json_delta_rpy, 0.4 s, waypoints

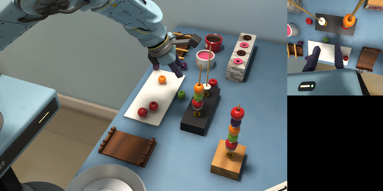R 509 350 159, 45 16 -88, 34 -94 0, 40. Camera 739 -334 740, -33 66 -68, 91 40 -5

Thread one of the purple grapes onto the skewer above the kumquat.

{"arm": {"position": {"x": -109.1, "y": 103.1, "z": -65.5}, "rotation": {"roll": 0.2, "pitch": 0.2, "yaw": 20.9}}}
